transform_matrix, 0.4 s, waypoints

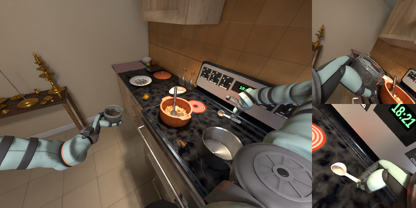R 267 -722 80, 5 24 -97, 10 -97 -23, 0, tips 13 30 104, 18 40 105, 4 44 104. L 470 -83 227, 9 -96 -26, -99 -7 -9, 56, tips 13 -4 104, 17 -74 105, 4 -71 107. Base. Camera 85 -47 577, 67 -41 -62, -51 -86 2
right matrix: 0.994 0.101 0.049 0.267 0.087 -0.968 0.237 -0.722 0.071 -0.231 -0.970 0.080; gripper: 0.000; thumb: 0.013 0.030 0.104; index: 0.018 0.040 0.105; middle: 0.004 0.044 0.104
left matrix: -0.073 -0.993 0.087 0.470 -0.263 -0.065 -0.963 -0.083 0.962 -0.094 -0.256 0.227; gripper: 0.056; thumb: 0.013 -0.004 0.104; index: 0.017 -0.074 0.105; middle: 0.004 -0.071 0.107
base: 0.000 0.000 0.000

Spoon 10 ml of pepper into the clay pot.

right matrix: 0.985 0.168 0.047 0.246 0.144 -0.936 0.322 -0.750 0.098 -0.310 -0.946 0.041; thumb: 0.016 0.039 0.101; index: 0.017 0.033 0.101; middle: 0.004 0.041 0.104
left matrix: -0.085 -0.981 0.176 0.477 -0.322 -0.140 -0.936 -0.086 0.943 -0.137 -0.304 0.215; gripper: 0.041; thumb: 0.014 -0.020 0.104; index: 0.017 -0.065 0.105; middle: 0.004 -0.057 0.105
